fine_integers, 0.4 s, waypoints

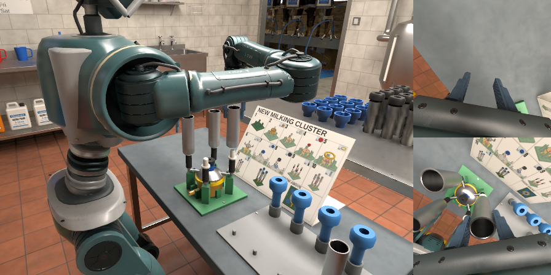R 412 -54 308, 0 0 -100, 77 -64 0, 43. L 369 330 134, 0 0 -100, 79 -62 0, 46. Base. Camera -132 -722 601, 50 76 -40, 84 -55 1
41236,-5368,30761,28431,13349,-27,4253,36950,32963,13400,28257,13703,-72,4642,0,0,0

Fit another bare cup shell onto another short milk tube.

41417,-5462,28968,28430,13349,-25,3273,36943,32962,13407,28256,13701,-68,4642,-2,5,0
